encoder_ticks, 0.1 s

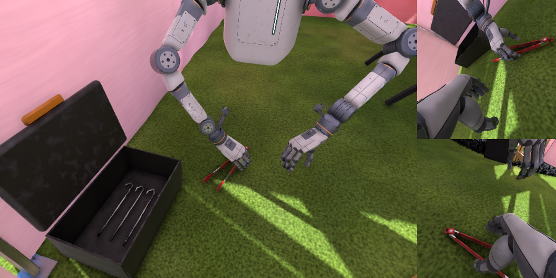R joints 51 21 -132 75 18 5 58, 216 -4 47, -33 9 -94, 33 95 -2, 72, tips 14 3 124, 21 90 125, 4 91 125, -13 91 122, -27 92 108. L joints -2 68 -50 110 58 -17 -42, 298 208 158, 25 8 -97, -35 94 -1, 57, tips 15 -10 124, 21 -83 125, 4 -83 126, -12 -83 122, -28 -85 109. Torso joints 20. Camera 905 53 760, -72 -19 -67, -26 96 1
2624,2282,548,2900,2257,2108,2710,72,14,3,124,21,90,125,4,91,125,-13,91,122,-27,92,108,2027,2825,1484,3299,2706,1858,1572,57,15,-10,124,21,-83,125,4,-83,126,-12,-83,122,-28,-85,109,20

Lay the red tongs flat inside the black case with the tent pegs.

2682,2249,481,2839,2278,2205,2760,72,15,3,124,21,91,125,4,91,125,-13,91,122,-28,93,108,2027,2825,1484,3299,2706,1858,1573,57,15,-11,124,21,-83,125,4,-83,126,-12,-83,122,-27,-85,109,20
